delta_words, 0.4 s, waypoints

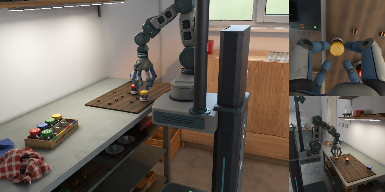R -18 485 1628, 0 100 0, -40 0 92, 57, tips 0 -38 157, 38 0 158, 0 38 158, -38 0 157. Base. Camera 592, -1 32 95, 100 3 0

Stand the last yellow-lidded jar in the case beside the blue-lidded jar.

R down 19 away 1 tipaway 0 close 7t500506500i494500500m500494500r506500500 B500500500
